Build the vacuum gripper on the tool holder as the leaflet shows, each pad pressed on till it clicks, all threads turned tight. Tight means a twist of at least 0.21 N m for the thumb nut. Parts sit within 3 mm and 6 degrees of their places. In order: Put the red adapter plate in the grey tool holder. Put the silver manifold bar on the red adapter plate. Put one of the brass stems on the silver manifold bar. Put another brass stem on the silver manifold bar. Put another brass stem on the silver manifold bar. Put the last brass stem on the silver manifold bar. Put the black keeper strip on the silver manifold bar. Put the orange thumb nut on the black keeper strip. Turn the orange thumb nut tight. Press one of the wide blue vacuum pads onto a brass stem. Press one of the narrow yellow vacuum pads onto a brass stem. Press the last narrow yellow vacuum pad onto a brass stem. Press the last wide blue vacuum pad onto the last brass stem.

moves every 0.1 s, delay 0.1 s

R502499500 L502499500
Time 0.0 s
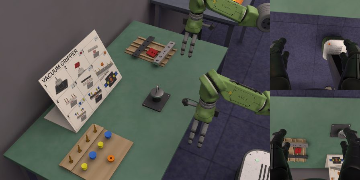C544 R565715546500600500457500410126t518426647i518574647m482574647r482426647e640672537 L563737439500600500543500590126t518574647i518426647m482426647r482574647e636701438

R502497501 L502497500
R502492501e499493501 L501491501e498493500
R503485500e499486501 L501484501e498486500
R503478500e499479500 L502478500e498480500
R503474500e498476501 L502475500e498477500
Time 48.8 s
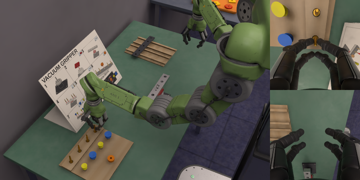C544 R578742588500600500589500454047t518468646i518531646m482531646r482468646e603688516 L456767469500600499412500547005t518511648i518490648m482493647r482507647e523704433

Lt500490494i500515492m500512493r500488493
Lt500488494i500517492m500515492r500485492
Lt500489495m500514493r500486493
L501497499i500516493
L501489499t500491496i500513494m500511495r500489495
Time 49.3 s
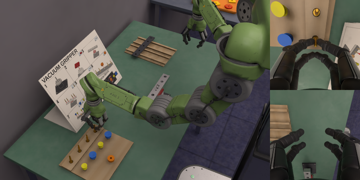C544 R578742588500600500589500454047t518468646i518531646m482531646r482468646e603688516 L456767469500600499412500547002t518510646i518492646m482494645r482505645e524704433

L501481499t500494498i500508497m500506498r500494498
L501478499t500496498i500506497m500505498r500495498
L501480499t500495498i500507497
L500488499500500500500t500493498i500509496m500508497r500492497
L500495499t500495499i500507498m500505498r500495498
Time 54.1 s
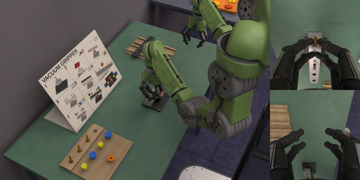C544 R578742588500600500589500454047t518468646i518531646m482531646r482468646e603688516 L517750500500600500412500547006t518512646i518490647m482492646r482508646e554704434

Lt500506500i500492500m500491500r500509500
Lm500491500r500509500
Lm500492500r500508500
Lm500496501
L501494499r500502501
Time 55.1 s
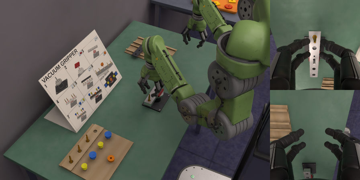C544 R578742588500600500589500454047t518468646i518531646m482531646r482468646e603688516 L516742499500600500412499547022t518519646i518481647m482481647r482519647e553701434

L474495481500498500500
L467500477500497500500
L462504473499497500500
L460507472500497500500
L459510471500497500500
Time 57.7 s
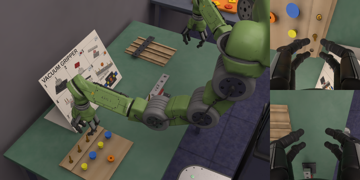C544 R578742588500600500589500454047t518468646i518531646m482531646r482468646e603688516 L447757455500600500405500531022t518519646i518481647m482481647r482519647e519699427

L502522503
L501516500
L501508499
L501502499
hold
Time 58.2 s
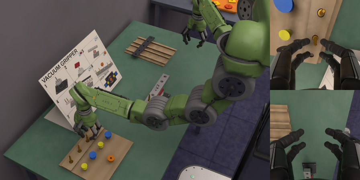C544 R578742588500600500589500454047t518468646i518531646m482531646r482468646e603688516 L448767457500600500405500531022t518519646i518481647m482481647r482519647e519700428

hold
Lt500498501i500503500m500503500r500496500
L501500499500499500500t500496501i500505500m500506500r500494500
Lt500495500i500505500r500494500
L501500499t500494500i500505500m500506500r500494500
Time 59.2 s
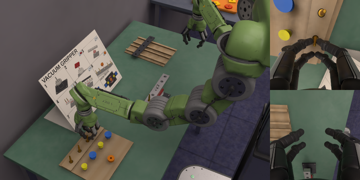C544 R578742588500600500589500454047t518468646i518531646m482531646r482468646e603688516 L448768457500600500405500530005t518509648i518489648m482493647r482507647e519700428

Lt500490494i500516492m500513492r500486492
Lt500488494i500517491m500515492r500485492
Li500517491r500485492
Li500517492m500515493
L501497500
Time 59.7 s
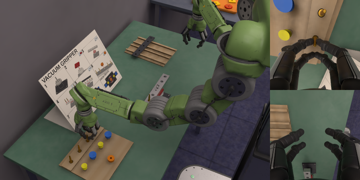C544 R578742588500600500589500454047t518468646i518531646m482531646r482468646e603688516 L448768457500600500405500530002t518509646i518490646m482494645r482505646e519701428

L501489500
L501481499
L501478499
L501480499
L501488499
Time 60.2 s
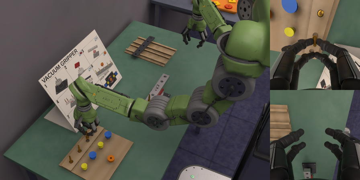C544 R578742588500600500589500454047t518468646i518531646m482531646r482468646e603688516 L448760457500600500405500530002t518509646i518490646m482494646r482505646e520700428

L500496499
hold
hold
L507496503500501500500
L515493509
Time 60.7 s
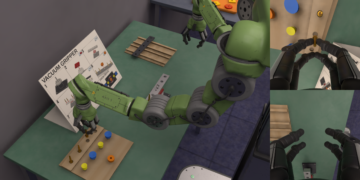C544 R578742588500600500589500454047t518468646i518531646m482531646r482468646e603688516 L448758457500600500405500530002t518509646i518490646m482494646r482505646e519699428

L524489516500502500500
L532485522
L538482526500502500500
L541481528500503500500
L542481529500503499500
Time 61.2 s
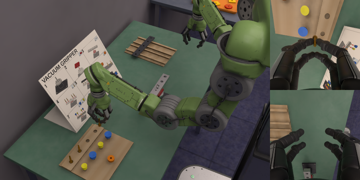C544 R578742588500600500589500454047t518468646i518531646m482531646r482468646e603688516 L464751468499600500406499534002t518509646i518490646m482494646r482505646e529701430

L542481530500503499500
L542481530500503499500
L541481529500503498500
L542481529500503498500
L542481529500503499500
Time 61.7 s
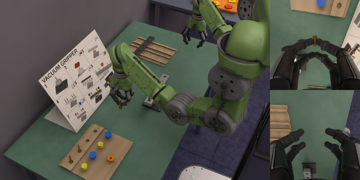C544 R578742588500600500589500454047t518468646i518531646m482531646r482468646e603688516 L484741482499600500408499539002t518509646i518490646m482494646r482505646e541699433

L543482530500503499500
L543484530500503499500
L542490529500503499500
L540496527501503499500
L533498523501503499500
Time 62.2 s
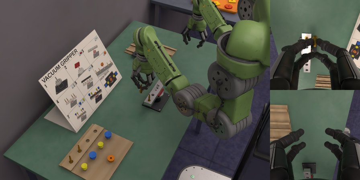C544 R578742588500600500589500454047t518468646i518531646m482531646r482468646e603688516 L509733500499600499410499544002t518509646i518490646m482494646r482505646e548693437

L525500517
L518504511500501499500
L514508508500501499500
L509515505
L506522502501501500500
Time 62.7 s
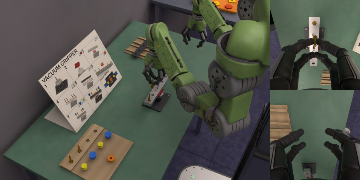C544 R578742588500600500589500454047t518468646i518531646m482531646r482468646e603688516 L521736508500600499412500547002t518509646i518490646m482494646r482505646e552693441

L503523500
L501520499
L500511499
hold
hold
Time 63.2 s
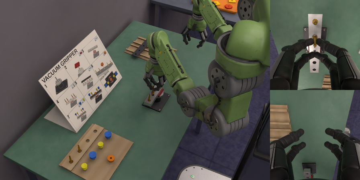C544 R578742588500600500589500454047t518468646i518531646m482531646r482468646e603688516 L522745509500600500412500547002t518509646i518490646m482494646r482505646e553698440

L501501498
L501503499501500500500
L501504499
L500504499
L500505499
L500506499
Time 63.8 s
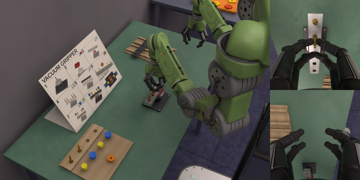C544 R578742588500600500589500454047t518468646i518531646m482531646r482468646e603688516 L522747509500600501412500547002t518509646i518490646m482494646r482505646e553699439

L501506499
L501505498
L501503498
hold
hold
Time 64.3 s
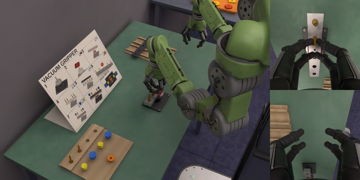C544 R578742588500600500589500454047t518468646i518531646m482531646r482468646e603688516 L522750509500600500412500547002t518509646i518490646m482494646r482505646e553701439

Lt500491496i500512495m500511495r500489495
Lt500497499i500504499m500504499r500496499
Lt500501500i500499500m500499500r500501500
Lt500501500m500499500r500501500
Lt500502499i500499499m500498499r500502499
Lt500502499i500498499m500498499r500502499
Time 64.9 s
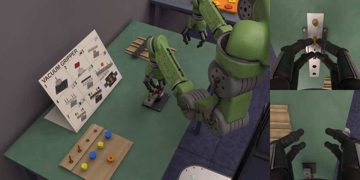C544 R578742588500600500589500454047t518468646i518531646m482531646r482468646e603688516 L522750509500600501412500547006t518511647i518488647m482492646r482507646e553701439

Lt500506500i500494500m500493500r500507500
Lt500507501i500492501m500490501r500510501
Li500495501r500509501
Lt500503500
Lr500503500
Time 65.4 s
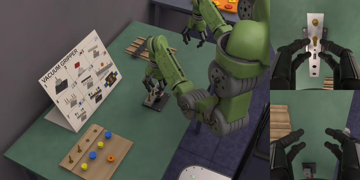C544 R578742588500600500589500454047t518468646i518531646m482531646r482468646e603688516 L522750509500600501412500547020t518518647i518482647m482483646r482517646e553701439

Lm500499500
L500498499m500499500
L500489499
L499478497
L494474493
L488476488500499500500
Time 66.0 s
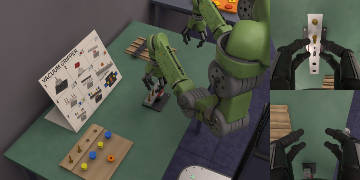C544 R578742588500600500589500454047t518468646i518531646m482531646r482468646e603688516 L522747509500600501412500547021t518519647i518481647m482481647r482519646e553699439

L482485482
L475493477499498500500
L468499471499497500500
L462501467500498500500
L459504464500498500500
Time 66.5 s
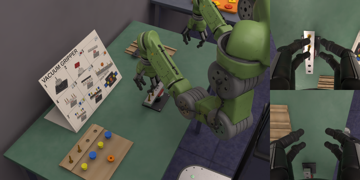C544 R578742588500600500589500454047t518468646i518531646m482531646r482468646e603688516 L510739499500600500411500545021t518519647i518481647m482481647r482519646e550696436

L459506463500497500500
L459508463500497501500
L459509464499497501500
L459509464499497501500
L459510463
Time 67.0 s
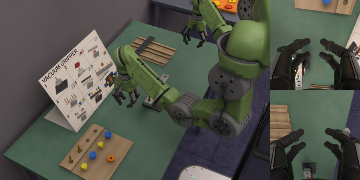C544 R578742588500600500589500454047t518468646i518531646m482531646r482468646e603688516 L489742481501600501409500541021t518519647i518481647m482481647r482519646e543698430

L459510463500498501500
L458509464500497501500
L459509464499497501500
L459509464499497501500
L459509464500497502500
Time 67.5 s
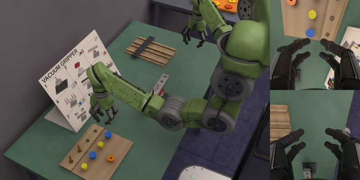C544 R578742588500600500589500454047t518468646i518531646m482531646r482468646e603688516 L463748460501600500407501536021t518519647i518481647m482481647r482519646e531699427

L460508464500498502500
L465507469500498501500
L471506475500498501500e479496494
L480504482e486498496
Re500497500 L488502489499499502500e491498498
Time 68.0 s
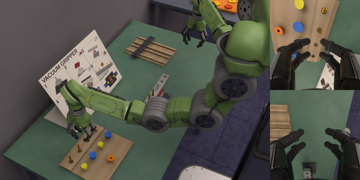C544 R578742588500600500589500454047t518468646i518531646m482531646r482468646e603689516 L443753443501600501405501532021t518519647i518481647m482481647r482519646e517696423

L494500495e496498500
Le499499500
hold
hold
hold
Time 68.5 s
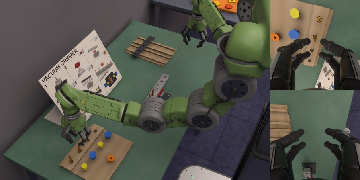C544 R578742588500600500589500454047t518468646i518531646m482531646r482468646e603688516 L439754440500600500405500531021t518519647i518481647m482481647r482519646e515695422

hold
L501499500
L501499501
hold
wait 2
L502507503
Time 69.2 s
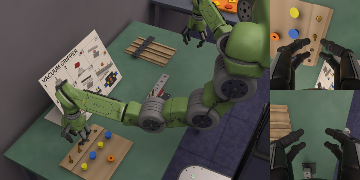C544 R578742588500600500589500454047t518468646i518531646m482531646r482468646e603688516 L439754441500600500405500531021t518519647i518481647m482481647r482519646e515695422

L503515506
L504521506
L503524505
L502522502
L501515500501500500500
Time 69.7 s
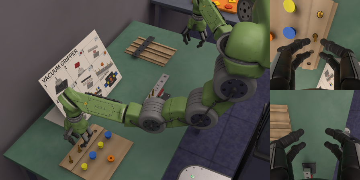C544 R578742588500600500589500454047t518468646i518531646m482531646r482468646e603688516 L440763443500600500405500531021t518519647i518481647m482481647r482519646e515697423

L501508499
hold
hold
hold
L501500500t500497500i500503500m500503500r500498500
L501501500499500501500t500495500i500506500m500505500r500496500
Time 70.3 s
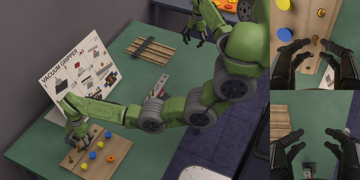C544 R578742588500600500589500454047t518468646i518531646m482531646r482468646e603688516 L440767443500600500405500531021t518519647i518481647m482481647r482519646e515698423

Lt500495500r500496500
Lt500495500i500506500m500505500r500495500
Lt500495500i500506500m500505500r500495500
Lt500495500i500506500m500505500r500495500
Lt500495500i500506499m500505500r500495500
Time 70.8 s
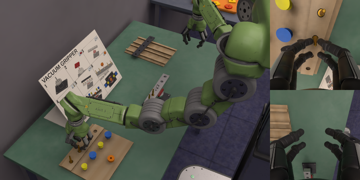C544 R578742588500600500589500454047t518468646i518531646m482531646r482468646e603688516 L440768444499600499405500531007t518512647i518489647m482488647r482513646e515698423

Lt500500499i500501499m500505500r500495500
Lt500501499m500505500r500495500
Lm500504500r500495500
Lt500493498i500509497m500505497r500495497
Lt500488496i500515494m500511494r500489494
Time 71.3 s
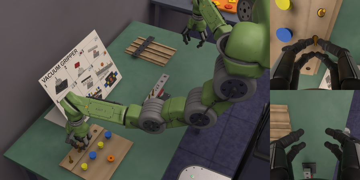C544 R578742588500600500589500454047t518468646i518531646m482531646r482468646e603688516 L441768444500600499405500531006t518512647i518490647m482493647r482507647e515698423

Lt500486494i500519491m500516491r500485491
L501497499m500515492
L501489499r500486493
L501481499t500488495
L501478500
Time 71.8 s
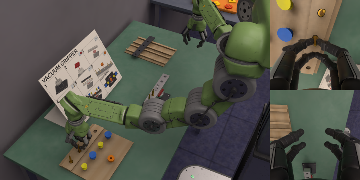C544 R578742588500600500589500454047t518468646i518531646m482531646r482468646e603688516 L441766443499600500405500531002t518509646i518491647m482495646r482506645e515698423

L501480500
L501488499
L501495499
hold
hold
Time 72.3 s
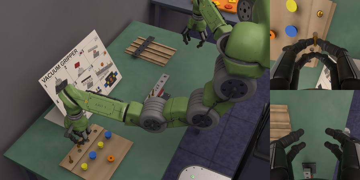C544 R578742588500600500589500454047t518468646i518531646m482531646r482468646e603688516 L441758443499600500405500531002t518509647i518491647m482495646r482506645e516697423

L506497504
L512495511500501500500
L520491519
L528488525500502500500
L534486531
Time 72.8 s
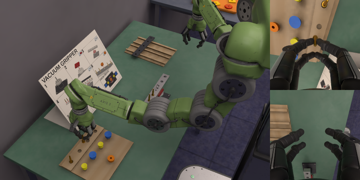C544 R578742588500600500589500454047t518468646i518531646m482531646r482468646e603688516 L447755450499600499405499532002t518509647i518491647m482495646r482506645e519698425

L537485534500502499500
L538485536e520502510
L538485536501502499500e518502510
L538484536501503499500
L538484536
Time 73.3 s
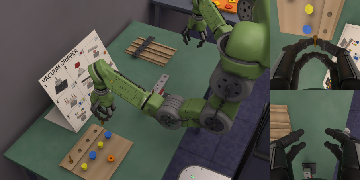C544 R578742588500600500589500454047t518468646i518531646m482531646r482468646e603688516 L467747469499600500407499536002t518509647i518491647m482495646r482506645e532700429

L539485535500502498500
L539485535500502498500
L539484536500502499500
L538484536500502499500
L538484536500502499500
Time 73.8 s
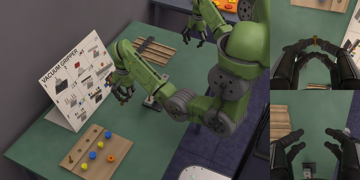C544 R578742588500600500589500454047t518468646i518531646m482531646r482468646e603688516 L486740486499600500408499539002t518509647i518491647m482495646r482506645e540696435

L538485536501502499500
L539487536501502499500
L539491536500502499500
L540495536500502500500
L540499536501503500500
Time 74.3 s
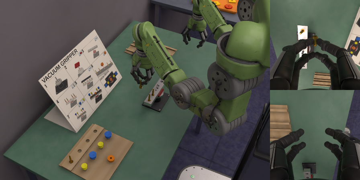C544 R578742588500600500589500454047t518468646i518531646m482531646r482468646e603688516 L509733508500600499409500542002t518509647i518491647m482495646r482506645e546690443

L539504536
L537509534501502499500
Re500499501 L533513530501502499500e509504520
L527514524
L519514517501501500500
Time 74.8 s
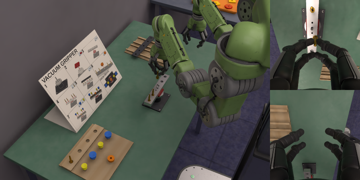C544 R578742588500600500589500454047t518468646i518531646m482531646r482468646e603688516 L529738527500600499411500546002t518509647i518491647m482495646r482506645e552689454

L513512511
L508513505
L504513501
L501508500
L500503499
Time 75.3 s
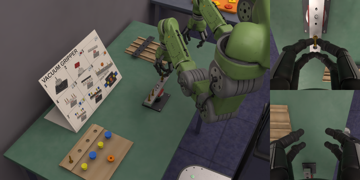C544 R578742588500600500589500454047t518468646i518531646m482531646r482468646e603688515 L534745532500600500412500547002t518509647i518491647m482495646r482506645e554691458

hold
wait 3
L501499498
L501499497
hold
hold
